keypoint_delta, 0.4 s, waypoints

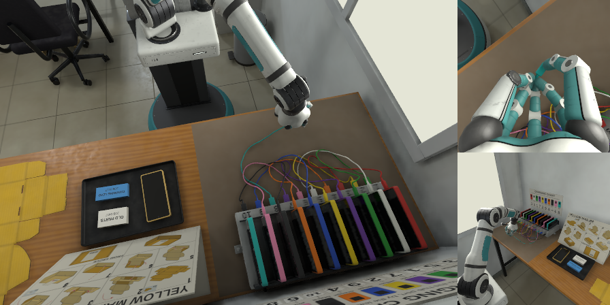R 211 715 421, 26 94 23, 26 16 -95, 2, tips 0 -10 146, 38 -13 146, 7 4 144, -2 9 151, -6 -2 150. Base. Camera 1599, -2 92 39, 100 2 0

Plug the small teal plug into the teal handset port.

R456507446544473524534479533t500507496i490504497m494497496r508483491l516505491 B500500500
